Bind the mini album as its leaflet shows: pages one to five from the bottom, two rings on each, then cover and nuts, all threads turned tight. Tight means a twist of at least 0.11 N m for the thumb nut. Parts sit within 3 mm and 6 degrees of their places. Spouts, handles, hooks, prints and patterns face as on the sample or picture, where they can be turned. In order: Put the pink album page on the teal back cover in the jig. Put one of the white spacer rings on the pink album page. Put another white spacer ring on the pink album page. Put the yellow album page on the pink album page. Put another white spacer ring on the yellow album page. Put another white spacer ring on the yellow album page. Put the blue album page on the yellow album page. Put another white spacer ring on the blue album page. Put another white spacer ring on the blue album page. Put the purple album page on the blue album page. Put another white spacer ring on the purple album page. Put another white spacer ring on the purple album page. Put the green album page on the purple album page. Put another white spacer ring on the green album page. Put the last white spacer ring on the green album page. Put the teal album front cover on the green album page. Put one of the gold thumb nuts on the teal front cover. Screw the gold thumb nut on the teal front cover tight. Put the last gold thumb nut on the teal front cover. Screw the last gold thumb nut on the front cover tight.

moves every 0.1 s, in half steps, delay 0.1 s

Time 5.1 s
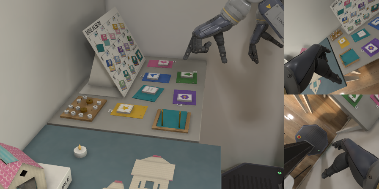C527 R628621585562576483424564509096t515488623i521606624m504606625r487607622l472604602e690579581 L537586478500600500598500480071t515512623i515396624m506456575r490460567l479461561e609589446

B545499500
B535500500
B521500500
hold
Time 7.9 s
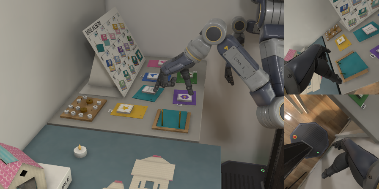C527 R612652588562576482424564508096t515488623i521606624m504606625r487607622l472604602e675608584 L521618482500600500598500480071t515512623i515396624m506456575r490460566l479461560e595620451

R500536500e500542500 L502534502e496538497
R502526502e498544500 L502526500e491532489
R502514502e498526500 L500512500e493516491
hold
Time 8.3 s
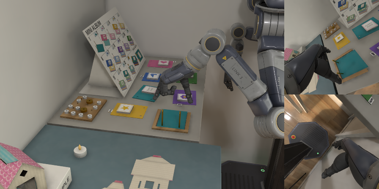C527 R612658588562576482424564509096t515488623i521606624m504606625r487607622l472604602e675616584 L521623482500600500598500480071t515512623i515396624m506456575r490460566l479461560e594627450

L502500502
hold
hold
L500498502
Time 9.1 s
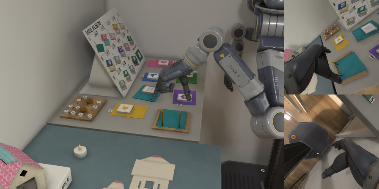C527 R612658588562576483424564509096t515488623i521606624m504606625r487607622l472604602e675615584 L519621487500600502598500480064t515508624i515402626m506456575r490460566l479461560e588624448

L459504590504498500500t500488499i500508499
L456506596504498500500t500490494i500508489e415482513
L456506598504500500500t500489488i500505492e416480521
L456504596504500500500t500495493i500504492e417480530
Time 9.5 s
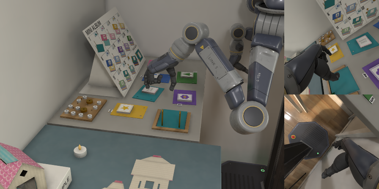C527 R612658588562576482424564509096t515488623i521606624m504606625r487607622l472604602e675616584 L509622508502600505598499480041t515492619i515416618m506456575r490460566l479461560e569621451

L456504598504498501500t500497494i500502495e420480540
L458506598504498501500t500497498i500504497m500500499r500500499e427482545
L458506598504500500500t499499498i499501498e432480551
L456504598506500499500t499500498e436478556
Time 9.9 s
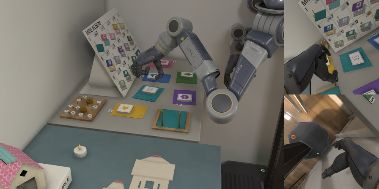C527 R612658588562576482424564508096t515488623i521606624m504606625r487607622l472604602e675616584 L499624529503600508598499481036t515488613i515419614m506456574r490460566l479461560e552616462

L458504598i500499499e443478559
L464504597504498501500e449478563
L476504602504498501500e456480568
L489506604506498501500e464482571
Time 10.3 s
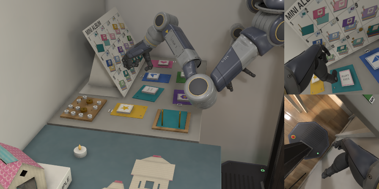C527 R612658588562576482424564508096t515488623i521606624m504606625r487607622l472604602e675616584 L491625552503599510598499482037t515489612i515418613m506456574r490460566l479461560e540610476

L509506604e474486570
L527506601504500501500e481490571
L540506598504500500500e489494570
L552506592504498500500e494496569
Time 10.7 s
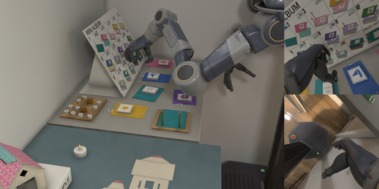C527 R612658588562576482424564508096t515488623i521606624m504606625r487607622l472604602e675615584 L495627574503599514598499482037t515489612i515418613m506456574r490460566l479461560e535608492

L557506590506498501500e498494569
L557506590e502494568
L557504590504500500500e505490574
L558506592506500499500e509488575
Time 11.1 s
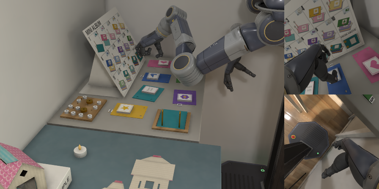C527 R612658589562576482424564508096t515488623i521606624m504606625r487607622l472604602e675616584 L507628595503599517599500483037t515489612i515418613m506456574r490460566l479461560e536606508

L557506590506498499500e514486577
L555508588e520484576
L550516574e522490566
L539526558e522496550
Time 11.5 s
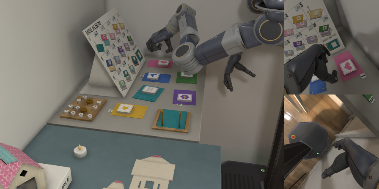C527 R612658589562576482424564508096t515488623i521606624m504606625r487607622l472604602e675616584 L519631614503598519599500484037t515489612i515418613m506456574r490460566l479461560e540603524

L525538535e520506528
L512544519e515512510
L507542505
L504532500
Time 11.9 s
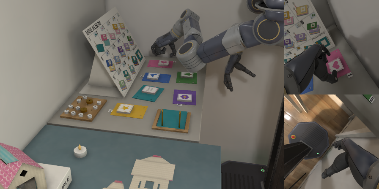C527 R612658589562576482424564508096t515488623i521606624m504606625r487607622l472604602e675615584 L523640620503598519599500484037t515489612i515418613m506456574r490460566l479461560e543605528

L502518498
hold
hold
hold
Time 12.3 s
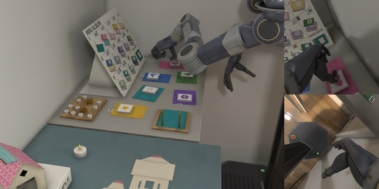C527 R612658589562576482424564508096t515488623i521606624m504606625r487607622l472604602e675615584 L523642620503598519599500484037t515489612i515418613m506456574r490460566l479461560e544606528

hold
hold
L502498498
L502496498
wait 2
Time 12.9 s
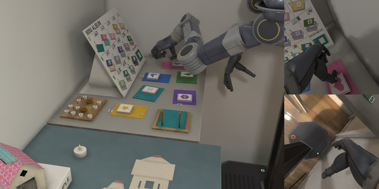C527 R612658589562576482424564508096t515488623i521606624m504606625r487607622l472604602e675615584 L523642620503598519599500484037t515489612i515418613m506456574r490460566l479461560e544606528

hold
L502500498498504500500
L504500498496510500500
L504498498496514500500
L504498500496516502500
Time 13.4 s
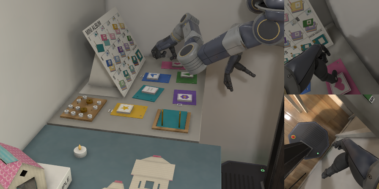C527 R612658589562576482424564508096t515488623i521606624m504606625r487607622l472604602e675615584 L523642620504598517598500479037t515489612i515418613m506456574r490460566l479461560e543606527

L504498500496520502500
L506498497496522500500
L506498497496524500500
L506498497496524502500
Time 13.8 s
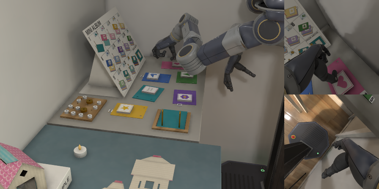C527 R612658589562576482424564508096t515488623i521606624m504606625r487607622l472604602e675615584 L524642619505599513594500465037t515489612i515418613m506456574r490460566l479461560e542606525

L506498497496524502500
L506500499494522503500e489492491
L506500499496522502500
L504498500496524502500
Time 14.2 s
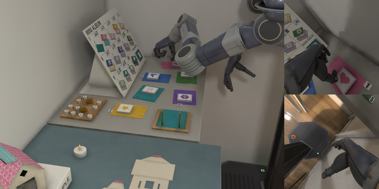C527 R612658589562576482424564508096t515488623i521606624m504606625r487607622l472604602e675616584 L525642619505600508586500448037t515489612i515418613m506456574r490460566l479461560e540605523

L506498497496524502500
L506498497496522502500
L506498497496522502500
L506498499497524504500
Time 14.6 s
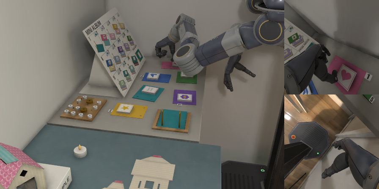C527 R612658589562576482424564508096t515488623i521606624m504606625r487607622l472604602e675616584 L526642619504600504575500434037t515489612i515418613m506456574r490460566l479461560e539604521

L506498499497524504500
L506498497499524504500
L506498497498524502500
L506500497496522502500
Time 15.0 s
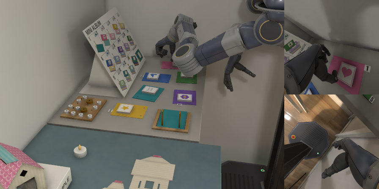C527 R612658589562576482424564508096t515488623i521606624m504606625r487607622l472604602e675616584 L527642619502600502562500421037t515489612i515418613m506456574r490460566l479461560e538604519

L506498499497522504500
L508498499499524504500e493492493
L508498497499524504500e493492491
L506498497499522504500e493494493
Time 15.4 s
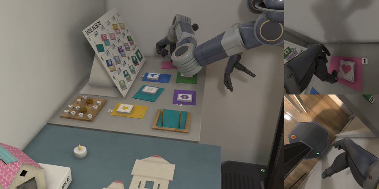C527 R612658589562576482424564508096t515488623i521606624m504606625r487607622l472604602e675615584 L528642619499600499546500411037t515489612i515418613m506456574r490460566l479461560e537603518

L506498497499522504500
L506500497499524504500
L506500497499524504500
L506498497499522506500
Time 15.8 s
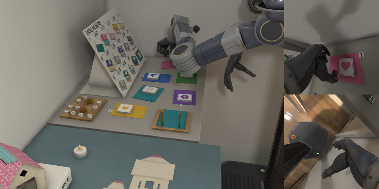C527 R612658589562576482424564508096t515488623i521606624m504606625r487607622l472604602e675616584 L529642619495600498530500405037t515489612i515418613m506456574r490460566l479461560e536602517

L506498497499522506500
L508498497500524504500
L506500497500524504500
L506500497499522504500
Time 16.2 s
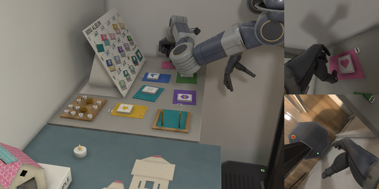C527 R612658589562576482424564508096t515488623i521606624m504606625r487607622l472604602e675616584 L529642618491600499512500401037t515489612i515418613m506456574r490460566l479461560e535602516

L506498497499522504500
L508498497501524506500
L506498497501524506500
L508500497500524504500
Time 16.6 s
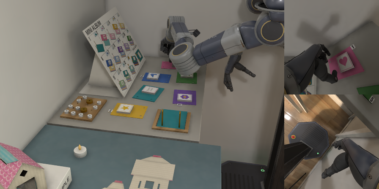C527 R612658589562576482424564508096t515488623i521606624m504606625r487607622l472604602e675616584 L530642618487599501495500400037t515489612i515418613m506456574r490460566l479461560e535601515

L506498497500524504500e496492497
L506498497500522504500
L506498497502522504500
L508500497502524504500
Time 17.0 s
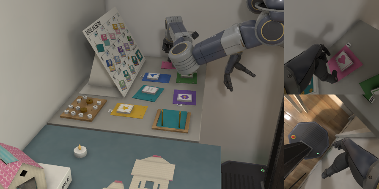C527 R612658589562576482424564508096t515488623i521606624m504606625r487607622l472604602e675616584 L531642618484599503477500403037t515489612i515418613m506456574r490460566l479461560e534600515

L505500495501524506500
L506498497501522506500
L506498497502522504500
L506498497502524504500
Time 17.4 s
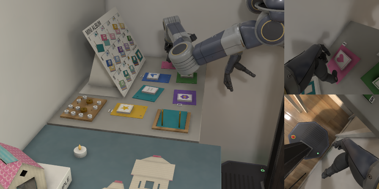C527 R612658589562576482424564508096t515488623i521606624m504606625r487607622l472604602e675616584 L532642618481598508460500408037t515489612i515418613m506456574r490460566l479461560e534601515

L505500495502524504500
L508498497502522504500
L506500497502522504500
L506500497502524504500
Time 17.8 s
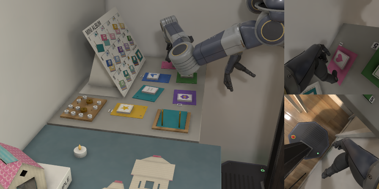C527 R612658589562576482424564508096t515488623i521606624m504606625r487607622l472604602e675616584 L533642617480597513444500417037t515489612i515418613m506456574r490460566l479461560e535601515

L505498495504524503500
L505498495504524503500e498494500
L505500495502522504500
L506498497502522504500
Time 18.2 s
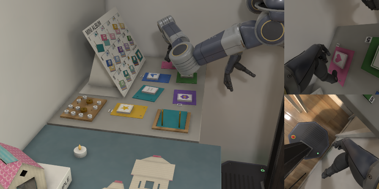C527 R612658589562576482424564508096t515488623i521606624m504606625r487607622l472604602e675615584 L534642617480596519430500428037t515489612i515418613m506456574r490460566l479461560e535600516

L506498497504524503500
L504498498504524503500
L505500495504522503500
L505500495504522503500
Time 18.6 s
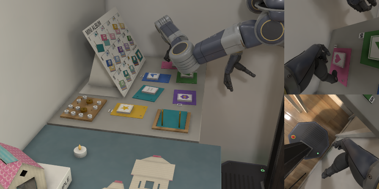C527 R612658589562576482424564508096t515488623i521606624m504606625r487607622l472604602e675615584 L535642617482595526419500442037t515489612i515418613m506456574r490460566l479461560e535600517

L505500495504524501500
L506498497502524502500
L504498498502522502500
L504498498500522500500
